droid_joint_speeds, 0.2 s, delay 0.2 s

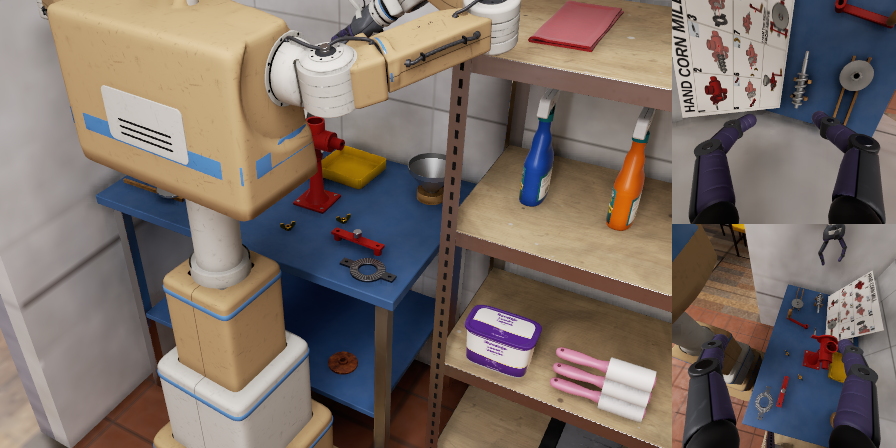R joints 101 36 -88 104 -47 34 159, 356 -29 531, -18 76 -63, 96 28 7, 126, tips 0 -74 146, 0 74 147. L joints 70 71 -73 60 -64 5 92, 440 601 309, 37 -7 -93, -90 -27 -34, 66, tips 0 41 146, 0 -41 147. Torso joints 736. Base. Camera -814 -888 1104, 66 48 -57, 57 -82 -2

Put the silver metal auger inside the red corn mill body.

[0.00, 0.00, 0.02, 0.05, 0.00, -0.04, 0.04, 0.00, 0.000, 0.000, 0.000, 0.000, 0.000, 0.000, -0.02, 0.04, 0.01, 0.03, 0.02, 0.02, 0.00, 0.48, 0.000, 0.000, 0.000, 0.000, 0.000, 0.000, 0.000, -0.039, 0.040, -0.10]
